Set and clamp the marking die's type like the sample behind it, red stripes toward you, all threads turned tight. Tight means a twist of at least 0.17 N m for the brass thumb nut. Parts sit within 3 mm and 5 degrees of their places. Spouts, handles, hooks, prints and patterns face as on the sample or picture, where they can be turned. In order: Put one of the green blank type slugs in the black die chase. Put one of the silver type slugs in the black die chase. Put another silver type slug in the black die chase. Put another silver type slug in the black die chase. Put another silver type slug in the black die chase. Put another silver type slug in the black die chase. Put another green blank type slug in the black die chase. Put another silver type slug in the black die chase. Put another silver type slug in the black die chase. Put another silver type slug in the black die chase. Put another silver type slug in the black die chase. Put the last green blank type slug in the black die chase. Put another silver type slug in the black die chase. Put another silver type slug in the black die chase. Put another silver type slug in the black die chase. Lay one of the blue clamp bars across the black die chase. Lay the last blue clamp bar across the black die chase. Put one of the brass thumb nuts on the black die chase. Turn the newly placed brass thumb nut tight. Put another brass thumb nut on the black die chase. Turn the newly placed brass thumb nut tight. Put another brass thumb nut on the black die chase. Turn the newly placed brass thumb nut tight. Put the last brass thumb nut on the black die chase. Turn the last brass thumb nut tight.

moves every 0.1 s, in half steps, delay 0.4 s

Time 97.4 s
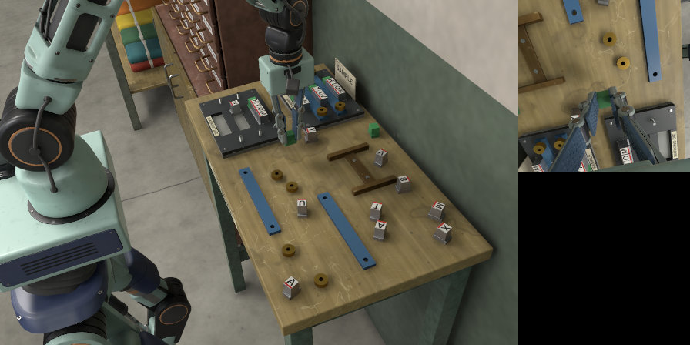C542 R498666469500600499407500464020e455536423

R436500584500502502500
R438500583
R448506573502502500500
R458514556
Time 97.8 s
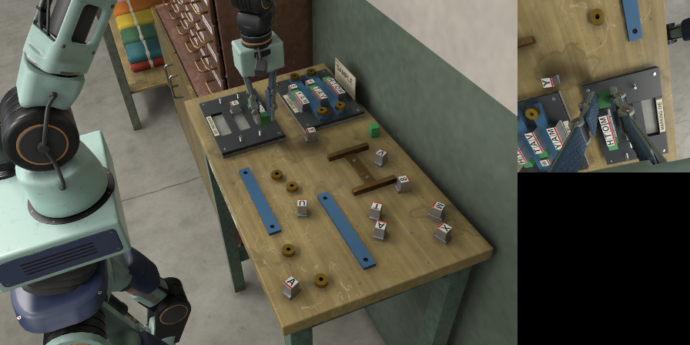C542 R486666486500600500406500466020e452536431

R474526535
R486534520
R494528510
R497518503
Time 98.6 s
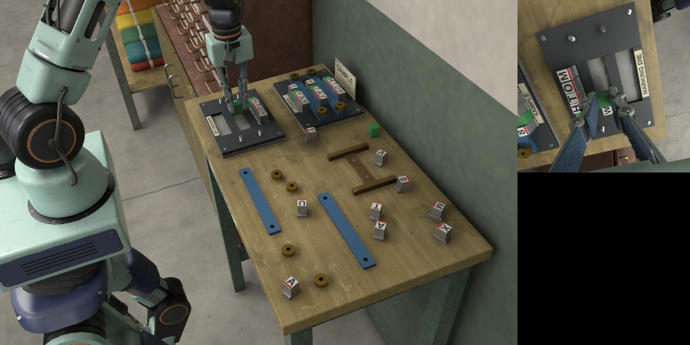C542 R471674507500600500406500467020e449543448

R498504500
R499506502
R499508502
R500510502
R500510502
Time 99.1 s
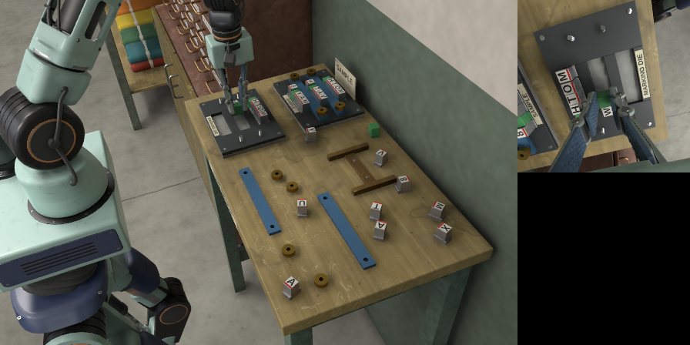C542 R471674507500600500406500467020e449543448

R500508502
R500506500
R500506500
hold
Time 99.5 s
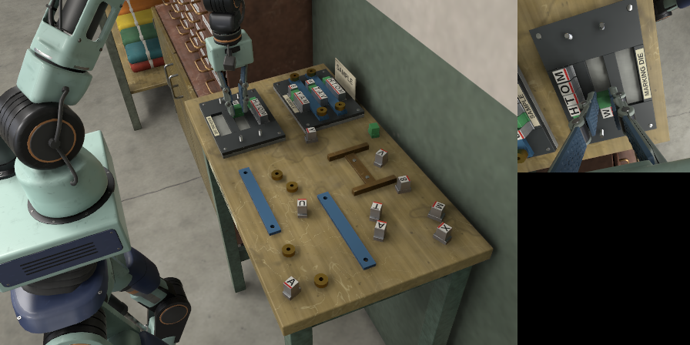C542 R470676508500600500406500467020e450544449

hold
hold
R500500500500498500510
hold
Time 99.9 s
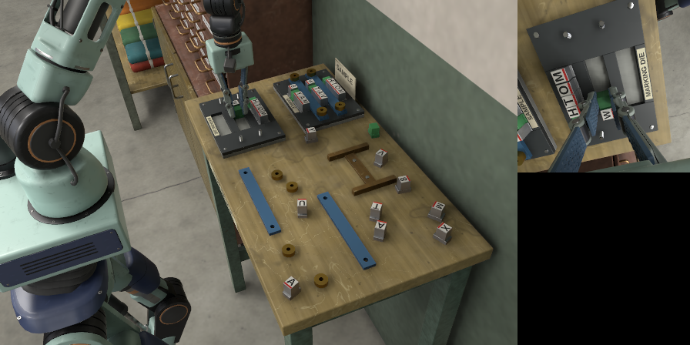C542 R470677508500600500406500467020e450545450

R500500500500500500500
hold
R498494500
R498482500
R501472498500502500500
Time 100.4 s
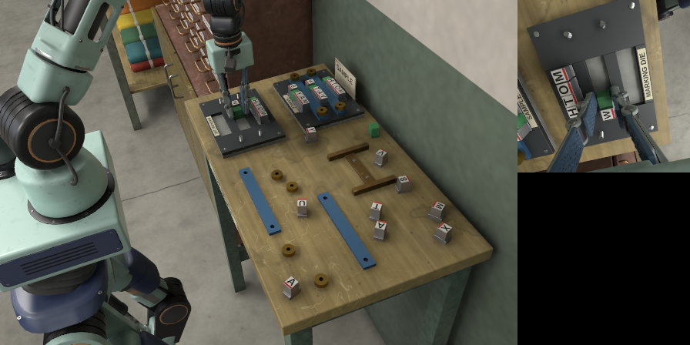C542 R470677508500600500406500466030e450545450

R507464494500506500500
R516466482500514500500
R528482464500526500500
R542494446500540500500
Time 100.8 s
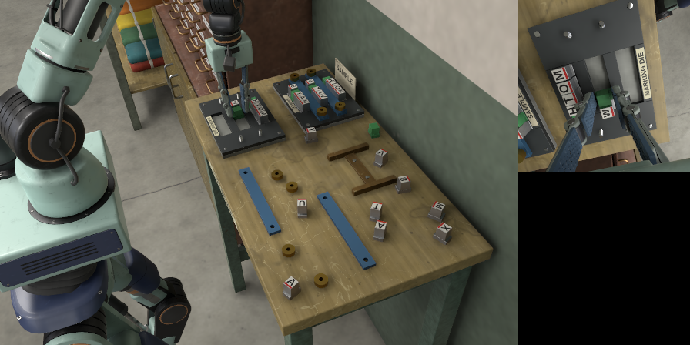C542 R470675508500600500406500467030e449543448

R557500432498554500500
R563500423498560500500
R567500420500564500500
R566500418500564500500
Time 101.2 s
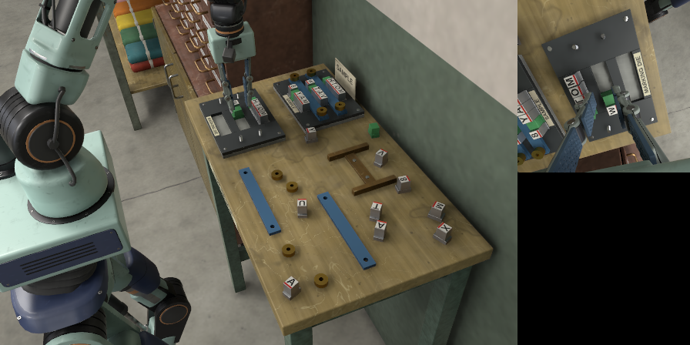C542 R473669504500600500403501477030e448540444

R564500418500562500500
R566500418498564500500
R566500418498564500500
R567500420498562500500
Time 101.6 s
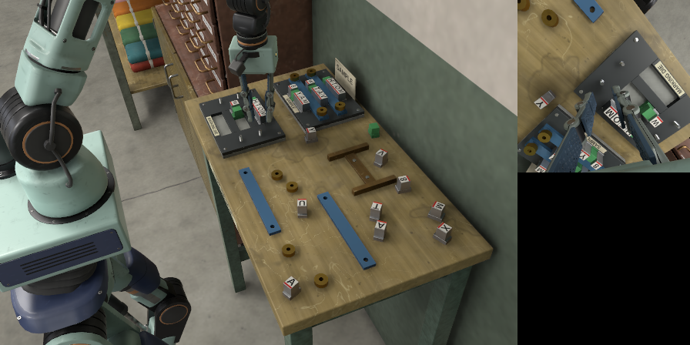C542 R487669487500600500402500522030e449537437

R566500418500562498500
R566500418500564498500
R566500418498564500500
R568502417498564500500
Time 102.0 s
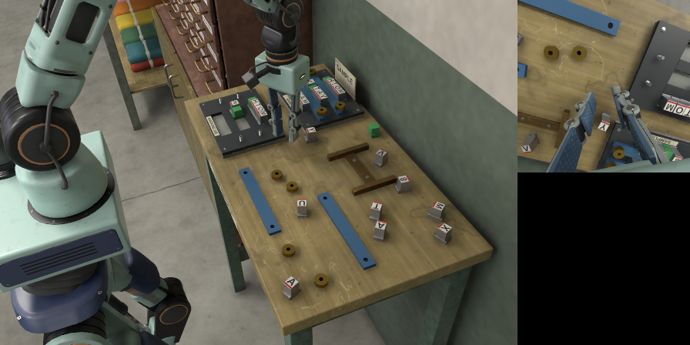C542 R503669466500600500428500570030e454537430

R567502420500562498500
R565500420500562498500
R565500420500562500500
R563508421498560500500
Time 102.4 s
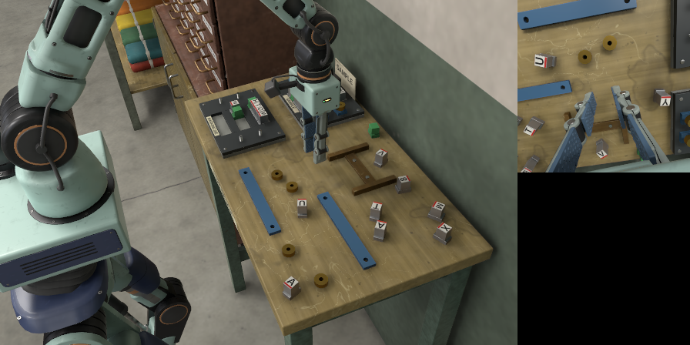C542 R518669448499600500470500595030e459540426

R557514430498554499500
R541518449500540498500
R527516467500526498500
R514510482500512500500
